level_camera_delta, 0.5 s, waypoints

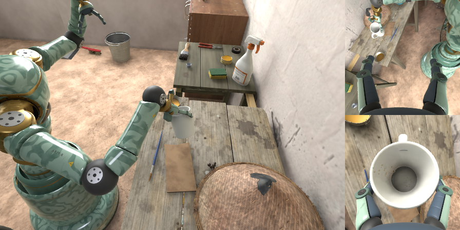R 40 532 488, 47 82 32, 88 -40 -26, 70, tips 0 -39 97, 0 43 96. L -293 339 761, 35 59 -73, -93 30 -20, 83, tips 0 50 96, 0 -49 97. Camera 655, 2 73 68, 100 -3 0

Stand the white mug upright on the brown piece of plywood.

R497519419542532523485t500546485i500436463 L500500500500500500500
